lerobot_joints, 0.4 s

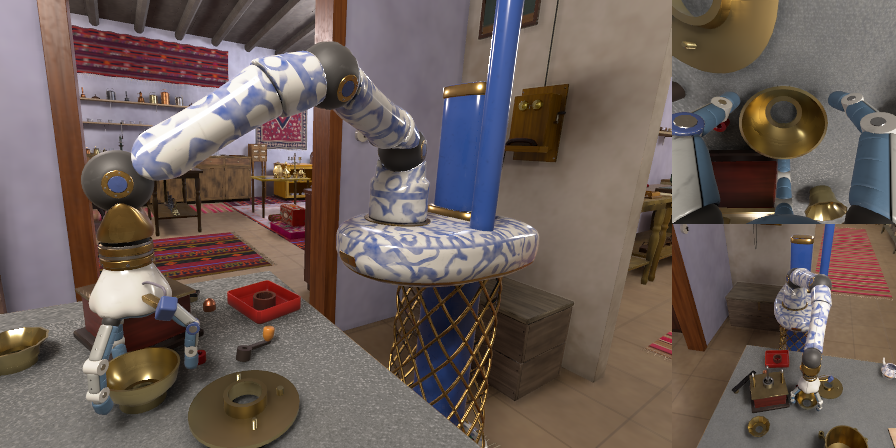R joints -29 66 -30 65 34 57 6, 633 150 836, -1 2 -100, 99 -16 -1, 110, tips 0 -63 147, 55 31 147, -55 31 147. Torso joints 572. Base. Camera 641 644 1140, -52 -83 -22, -85 53 4
{"j1.pos": -29.5, "j2.pos": 66.4, "j3.pos": -29.7, "j4.pos": 65.2, "j5.pos": 34.2, "j6.pos": 57.1, "j7.pos": 5.6, "grip.pos": 77, "thumb_x.pos": 0.0, "thumb_y.pos": -62.6, "thumb_z.pos": 146.7, "index_x.pos": 54.6, "index_y.pos": 31.2, "index_z.pos": 146.9, "middle_x.pos": -54.5, "middle_y.pos": 31.3, "middle_z.pos": 146.8, "t1.pos": 572.3, "forward.pos": 0.0, "left.pos": 0.0, "turn_left.pos": 0.0}

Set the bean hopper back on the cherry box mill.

{"j1.pos": -29.5, "j2.pos": 66.3, "j3.pos": -29.7, "j4.pos": 65.2, "j5.pos": 34.2, "j6.pos": 57.1, "j7.pos": 5.5, "grip.pos": 69, "thumb_x.pos": 0.0, "thumb_y.pos": -56.1, "thumb_z.pos": 146.7, "index_x.pos": 49.0, "index_y.pos": 28.4, "index_z.pos": 146.8, "middle_x.pos": -48.9, "middle_y.pos": 28.4, "middle_z.pos": 146.7, "t1.pos": 572.3, "forward.pos": -0.1, "left.pos": 0.2, "turn_left.pos": 0.0}
